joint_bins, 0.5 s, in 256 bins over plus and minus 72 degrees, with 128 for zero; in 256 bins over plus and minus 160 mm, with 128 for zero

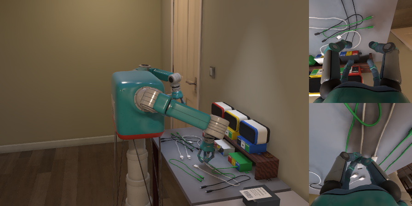R joints 62 42 -85 104 72 -68 -93, 371 -142 38, -7 9 -99, -98 20 8, 13, tips 0 -8 122, -9 0 118, 0 19 122, -20 0 123. L joints 46 83 -48 134 80 -82 10, 353 330 217, 15 -1 -99, -61 78 -10, 55, tips 0 34 123, 34 0 123, 0 -34 123, -34 0 123. Torso joints 507. Base. Camera -229 -1583 816, 20 94 -27, 98 -21 -1

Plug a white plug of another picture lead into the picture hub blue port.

125 125 126 123 125 131 126 22 128 128 128 128 128 128 128 128 128 128 128 128 128 128 128 128 128 128 128 110 128 128 128 128 128 128 128 128 128 128 128 128 128 128 128 128
